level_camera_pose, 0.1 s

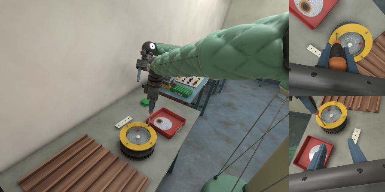R 31 393 792, -9 70 -70, -99 0 13, 50. L 77 437 600, 0 100 0, -16 0 -99, 27. Base. Camera 658, 5 53 84, 100 -9 0
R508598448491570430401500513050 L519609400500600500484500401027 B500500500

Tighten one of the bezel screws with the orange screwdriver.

L519610400500600500442500419000
